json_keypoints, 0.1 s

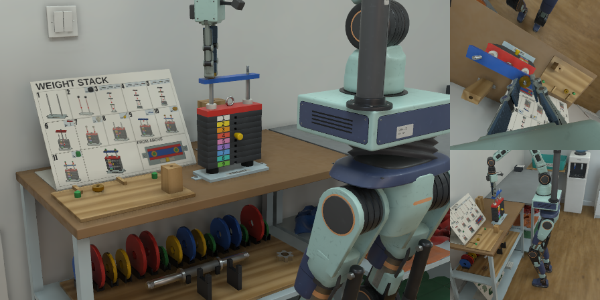R 445 163 288, 0 0 -100, -68 73 0, 27. Base. Camera -852 1012 502, 79 -55 -27, -57 -82 0
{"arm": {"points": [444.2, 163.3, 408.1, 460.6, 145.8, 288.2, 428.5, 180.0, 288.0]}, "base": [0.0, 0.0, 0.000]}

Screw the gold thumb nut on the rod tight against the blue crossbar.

{"arm": {"points": [444.0, 163.3, 408.2, 451.1, 155.5, 288.2, 437.7, 170.3, 288.1]}}
